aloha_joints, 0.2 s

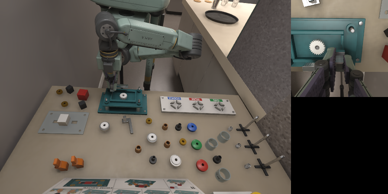R joints -81 108 51 133 48 103 104, 481 26 128, -1 0 -100, 21 -98 0, 12. Torso joints 578. Base. Camera 929 219 571, -68 -6 -73, -19 98 9
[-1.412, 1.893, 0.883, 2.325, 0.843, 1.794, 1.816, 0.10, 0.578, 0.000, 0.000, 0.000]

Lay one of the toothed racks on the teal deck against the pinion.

[-1.424, 1.860, 0.921, 2.359, 0.896, 1.782, 1.825, 0.06, 0.578, 0.000, 0.000, 0.000]
